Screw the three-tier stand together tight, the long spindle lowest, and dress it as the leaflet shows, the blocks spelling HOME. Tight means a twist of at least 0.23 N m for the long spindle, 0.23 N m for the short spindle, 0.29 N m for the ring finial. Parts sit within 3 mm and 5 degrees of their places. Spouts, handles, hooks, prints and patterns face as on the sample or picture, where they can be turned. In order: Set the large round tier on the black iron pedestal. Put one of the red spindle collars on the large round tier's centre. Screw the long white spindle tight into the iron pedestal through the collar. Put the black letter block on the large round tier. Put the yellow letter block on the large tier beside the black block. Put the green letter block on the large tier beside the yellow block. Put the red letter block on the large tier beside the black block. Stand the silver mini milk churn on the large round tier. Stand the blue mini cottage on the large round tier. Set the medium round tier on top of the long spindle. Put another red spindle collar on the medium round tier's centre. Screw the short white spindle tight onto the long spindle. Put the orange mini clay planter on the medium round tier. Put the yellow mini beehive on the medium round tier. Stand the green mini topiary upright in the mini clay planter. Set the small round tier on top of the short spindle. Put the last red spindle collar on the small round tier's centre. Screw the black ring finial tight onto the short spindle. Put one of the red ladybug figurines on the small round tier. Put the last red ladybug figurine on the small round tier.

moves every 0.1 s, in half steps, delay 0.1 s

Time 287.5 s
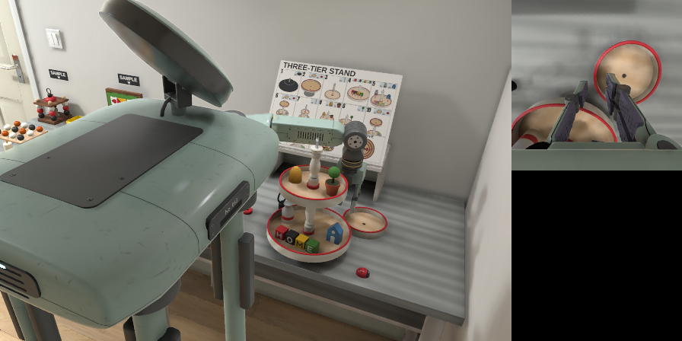C530 R576687529505599511591500458031e483626531

R500500500
hold
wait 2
R501512503502500501500
R500528504
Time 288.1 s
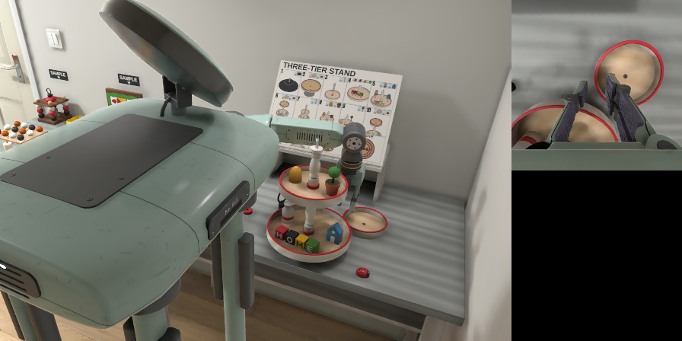C530 R576688529505599511591500458031e483627531

R502546505
R502552507
R502544505
R503530503
